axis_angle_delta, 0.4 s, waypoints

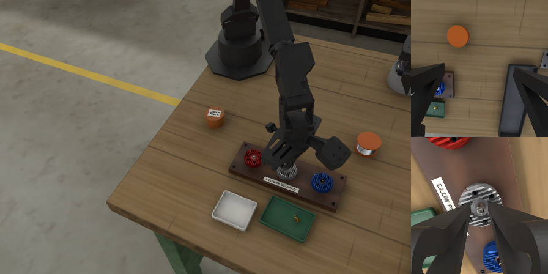R 416 -195 900, 0 0 -100, -96 27 0, 17. L 285 11 1069, -6 -3 -100, 1 100 -3, 66. Camera 853 -95 1557, -52 -36 -78, -46 88 -10

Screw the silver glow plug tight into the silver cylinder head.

right position: 0.0 0.0 0.0; rotation: 0.00 0.00 1.00 46.1; gripper: 1.7
left rotation: 0.28 0.96 -0.09 0.1
